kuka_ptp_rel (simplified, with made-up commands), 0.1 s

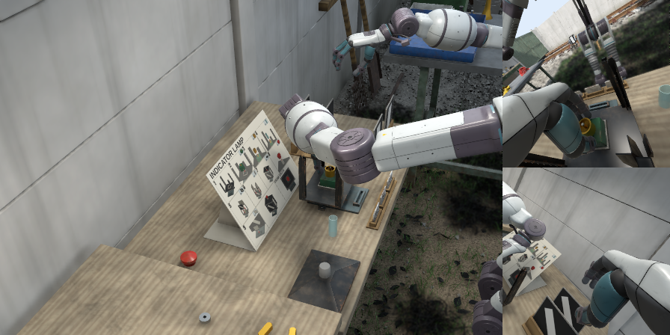R joints 32 64 -13 115 64 -43 7, 693 -355 1097, 39 19 -90, 82 38 43, 53, tips 22 22 153, 33 94 155, 9 95 154. L joints 85 16 -88 67 108 -92 -109, 653 -29 871, 0 2 -100, 93 36 1, 39, tips 21 -28 153, 34 -87 155, 9 -87 154. Torso joints 531. Base. Camera 170 1526 2029, 37 -73 -57, -91 -41 -6

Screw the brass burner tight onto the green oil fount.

R: PTP_REL {A1 -0.04, A2 -0.06, A3 -0.07, A4 -0.06, A5 -0.04, A6 0.01, A7 -0.03}
R: GRIP(52.9)
L: PTP_REL {A1 -1.18, A2 2.81, A3 1.07, A4 3.44, A5 -0.78, A6 6.49, A7 9.55}
L: GRIP(38.5)
